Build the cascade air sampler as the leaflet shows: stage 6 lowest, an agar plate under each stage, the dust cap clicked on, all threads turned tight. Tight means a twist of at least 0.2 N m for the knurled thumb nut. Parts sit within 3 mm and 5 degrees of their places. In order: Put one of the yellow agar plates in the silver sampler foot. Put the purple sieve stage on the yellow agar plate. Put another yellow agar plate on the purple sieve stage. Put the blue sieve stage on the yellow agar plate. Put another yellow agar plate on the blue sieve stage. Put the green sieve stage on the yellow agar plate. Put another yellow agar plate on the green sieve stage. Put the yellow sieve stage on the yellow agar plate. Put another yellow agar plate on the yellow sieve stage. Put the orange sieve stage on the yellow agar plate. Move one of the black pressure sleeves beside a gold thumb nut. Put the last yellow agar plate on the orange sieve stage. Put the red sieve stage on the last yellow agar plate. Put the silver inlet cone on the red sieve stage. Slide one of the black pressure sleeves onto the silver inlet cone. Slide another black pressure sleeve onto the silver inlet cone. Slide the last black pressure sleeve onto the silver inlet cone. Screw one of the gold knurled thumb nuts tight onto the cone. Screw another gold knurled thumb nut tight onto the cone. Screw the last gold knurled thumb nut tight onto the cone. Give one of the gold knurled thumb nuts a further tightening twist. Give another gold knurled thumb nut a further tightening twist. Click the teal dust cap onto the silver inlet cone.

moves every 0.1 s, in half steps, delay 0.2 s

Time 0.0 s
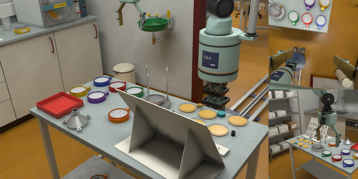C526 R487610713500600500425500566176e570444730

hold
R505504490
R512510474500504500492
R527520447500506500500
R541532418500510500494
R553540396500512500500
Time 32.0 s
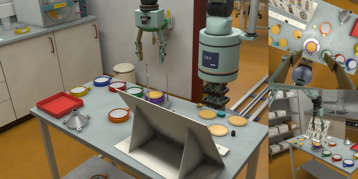C526 R510620593499600499413499549105e571465666

R405538594503508501503
R407550593503508501505
R410560590503508501500
R411562587503506503503
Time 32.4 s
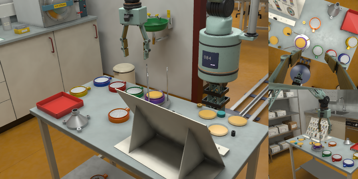C526 R490622612501600499415501553111e560466675

R411566587501506504500
R413566587501506504503
R412566589501508504500
R412564585501508504503
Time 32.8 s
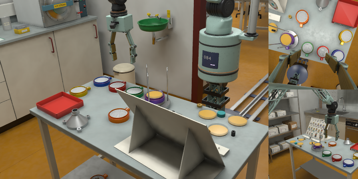C526 R472634630501600499418502557116e545473681

R413566587501506504500
R413566587501506504500
R411566587501508504500
R414566584501508504504
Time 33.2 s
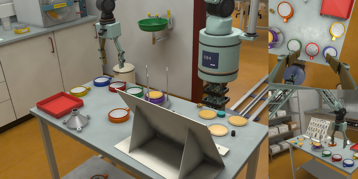C526 R455647648502600499421502561122e530482688

R428568570502506506500
R445568553502504506500
R467556532
R485540516
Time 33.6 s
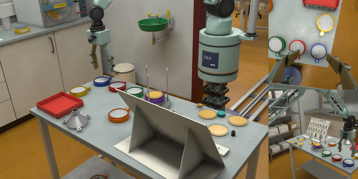C526 R438660664502600499424502564126e516494696

R497518503
hold
R500502500
hold
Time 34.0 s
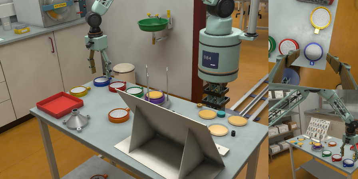C526 R434669668501600500424501565126e511500697

R498504501
R498516501500498500500
R498530501
R500542500500498500500
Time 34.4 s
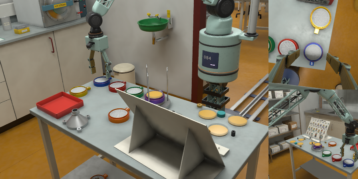C526 R434669668500600500424500565126e511500697

R500542500
R501534502
R501524502500500500475
R500510500
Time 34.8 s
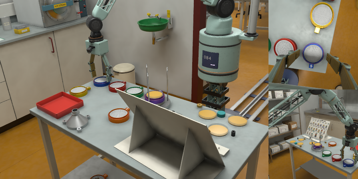C526 R434677668500600500423500564126e508505696

hold
hold
hold
hold
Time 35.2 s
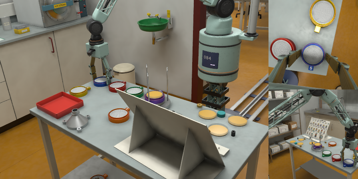C526 R434680669501600500423500564114e507507696

hold
hold
R500482500
R502464499
R503438497
